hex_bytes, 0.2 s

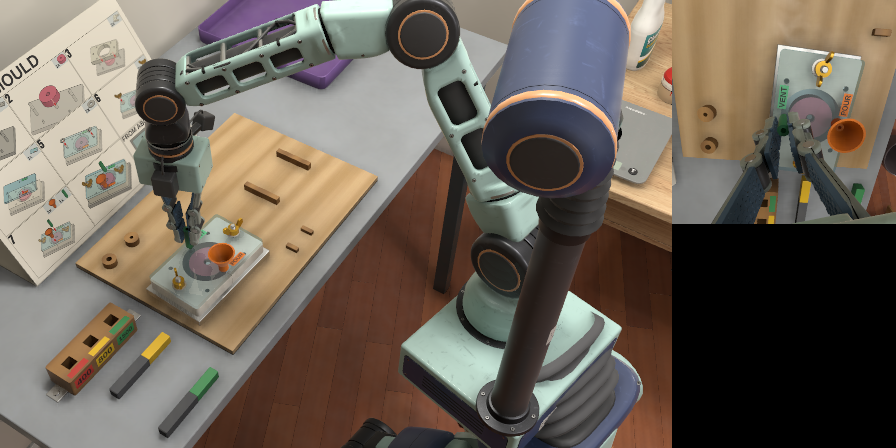R -223 1026 889, 0 100 0, 98 0 -21, 11. Base. Camera 1124, 1 75 66, 100 -1 0

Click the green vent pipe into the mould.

800802823800800800FFC800800800
